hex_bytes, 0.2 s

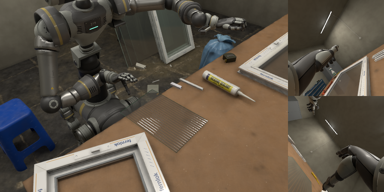R -100 698 869, 60 36 -72, 41 -90 -11, 81, tips 13 -10 103, 18 89 104, 3 90 105, -11 90 102, -24 88 86. L 418 523 1008, 68 67 -30, -61 74 28, 0, tips 54 -80 67, 19 -67 88, 4 -71 93, -11 -66 89, -27 -58 77. Camera 1621, -4 66 75, 100 6 0

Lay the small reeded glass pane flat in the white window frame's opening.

8F974673A8CE8C293D000800800800800800800800800800800800800800800800800800800800800800FFF800800800800800800800800800800800800800800800
